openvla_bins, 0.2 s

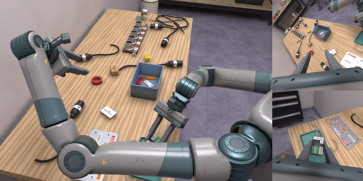R 66 212 946, -49 86 17, -69 -50 53, 45. L -210 -97 906, 35 10 93, 52 81 -28, 59. Base. Camera 878, 2 -74 -67

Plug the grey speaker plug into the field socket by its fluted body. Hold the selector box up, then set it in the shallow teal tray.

128 135 134 128 128 128 69 128 128 128 128 128 128 118 128 128 128
